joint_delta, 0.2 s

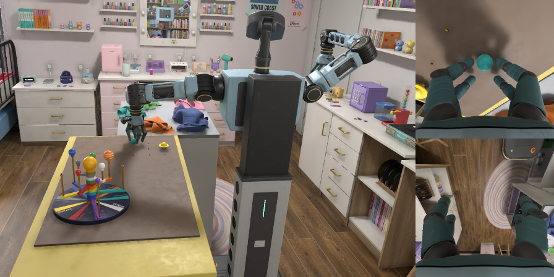R joints 14 130 -7 103 -50 91 96, 354 -445 370, 0 0 -100, 0 100 0, 112, tips 19 -66 131, 19 66 131, -19 66 131, -19 -66 131. L joints 46 77 -63 82 -96 73 41, 426 504 33, 0 -1 -100, 79 62 -1, 34, tips 19 25 131, 19 -25 131, -19 -25 131, -19 25 131. Torso joints 723. Base. Camera -1463 519 766, 91 -19 -36, -18 -98 5

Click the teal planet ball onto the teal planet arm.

Ri500500500m500500500 L500500500500500500500485t500489500i500512500m500511500r500488500
